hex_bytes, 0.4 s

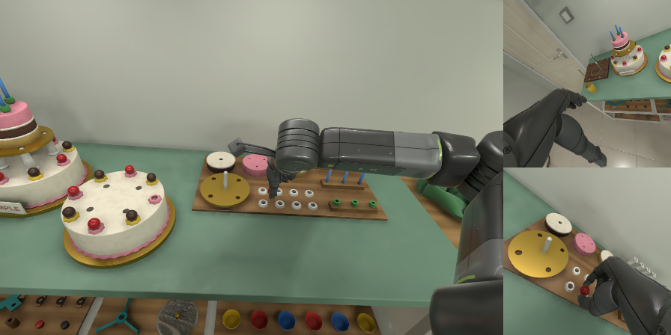R 83 399 452, 0 100 0, 5 0 100, 6, tips 15 32 124, 15 62 126, 6 44 66, -9 41 59, -21 40 53. L -532 119 25, 0 100 0, 57 0 -82, 96, tips 15 12 123, 21 -106 124, 4 -106 125, -13 -107 122, -28 -104 102. Base. Head -35 30. Camera 476, 5 59 80, 100 -8 0

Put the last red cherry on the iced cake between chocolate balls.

D9169A6F780C80C507FFF8008008008008008008018127E67F48027FA7FC80C7F67FB7FA804800800800000800800800800800800800800800800800800800800800800800800800800
